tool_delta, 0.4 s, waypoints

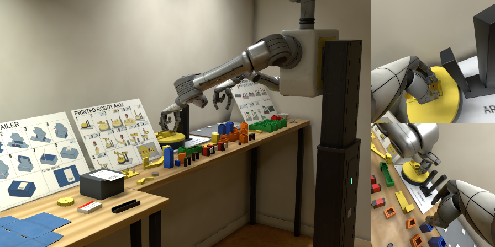R 187 412 2493, 0 100 0, -99 0 15, 20, tips 14 25 134, 17 76 135, 7 47 80, -11 43 71. L -78 515 2419, 1 100 1, 94 0 -34, 23, tips 15 -31 133, 25 -69 135, 7 -70 135, -11 -44 62. Base. Camera 604, 0 20 98, 100 0 0

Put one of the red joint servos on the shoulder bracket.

R499500500500499499501t500499500i500500500m500500499r500500499 L500501501500499497481t501485496i500506498m500507497r500500504 B500501500
